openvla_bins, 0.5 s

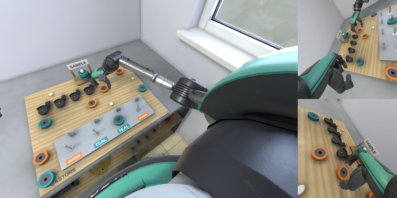R -261 -74 663, -6 58 82, -97 -23 9, 60, tips 15 9 124, 24 84 125, 7 84 125, -10 40 66, -21 39 60. L -532 92 396, -3 59 81, -26 78 -57, 12, tips 17 -28 107, 17 -66 108, 7 -44 74, -10 -40 66, -22 -39 59. Base. Camera 555, 5 -58 -81

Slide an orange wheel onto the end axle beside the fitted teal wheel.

128 135 139 128 128 128 116 128 135 128 128 120 128 128 120 128 128 128 128 128 128 128 128 128 128 128 128 128 31 128 128 128 128 128 128 128 128 128 128 128 128 128 128 128 128 128 128
